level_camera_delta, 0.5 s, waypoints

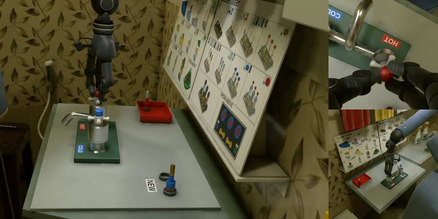R -160 367 1167, -2 100 2, -51 -3 86, 7, tips 0 -15 174, 15 15 176, -15 14 176. Camera 510, 3 33 94, 100 -10 0

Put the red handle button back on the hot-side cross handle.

R501501500500500500493t500528485i500477490m500478490
